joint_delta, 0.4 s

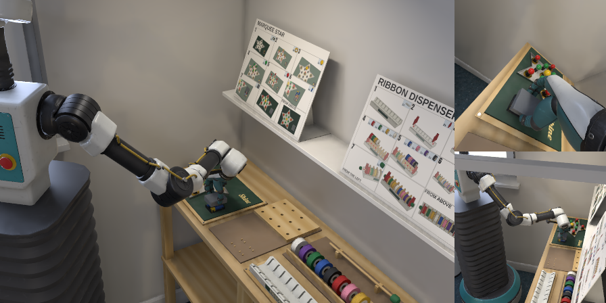R joints 13 41 70 70 -67 -60, 446 -461 61, 0 -1 -100, 76 64 -1, 47, tips 16 15 124, 24 78 125, 7 78 125, -10 43 56, -22 42 51. Torso joints 447. Base. Camera -1136 -769 1160, 86 15 -49, 17 -98 1

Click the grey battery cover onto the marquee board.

R511482465491509473485t503530493i498484497m499485496r500500499l500500500
